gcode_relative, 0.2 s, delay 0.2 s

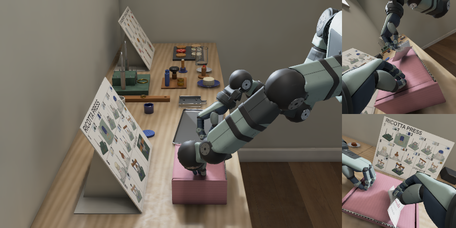R 492 37 995, 3 50 -87, 97 -22 -9, 0, tips 14 40 101, 15 47 104, 4 44 106, -10 40 102. L 507 140 941, -26 -32 -91, -24 94 -25, 1, tips 13 -34 103, 17 -47 105, 4 -47 104, -10 -45 99. Base. Camera 551 1380 1638, 3 -92 -39, -100 -3 -2

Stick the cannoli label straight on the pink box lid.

T1 G91 G1 X-0.1 Y-0.4 Z0.6
T2 G91 G1 X0.0 Y0.0 Z0.0 A0.0 B0.0 C0.0 S7.9
T2 M100 (thumb) -1.0 1.3 0.5
T2 M100 (middle) -0.5 -1.4 0.5
T2 M100 (ring) -1.1 -0.7 0.5
